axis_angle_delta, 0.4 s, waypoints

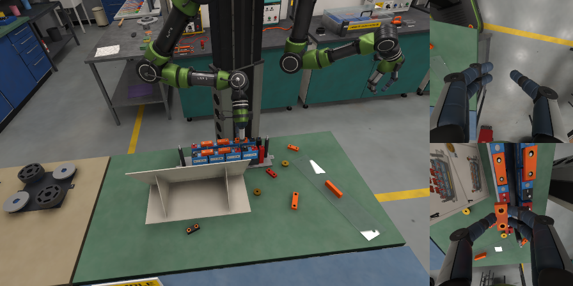R 208 -182 180, 1 0 -100, -89 45 -1, 15, tips 0 -15 145, 12 16 146, -12 16 146. L 337 440 267, 0 0 -100, 31 95 0, 29, tips 0 24 145, 12 -22 146, -12 -22 146. Base. Camera 833 -578 859, -67 29 -69, 46 88 -7

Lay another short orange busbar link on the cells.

right position: -0.8 0.8 -3.4; rotation: 0.02 0.13 0.99 4.0; gripper: 0.0; thumb: 0.0 1.4 -0.6; index: 0.0 -1.3 -0.5; middle: 0.0 -1.3 -0.5
left position: 0.1 0.0 -0.1; rotation: 0.42 -0.08 0.90 0.3; thumb: 0.0 0.0 0.0; index: 0.0 0.0 0.0; middle: 0.0 0.1 0.0
base: 0.0 0.0 0.1
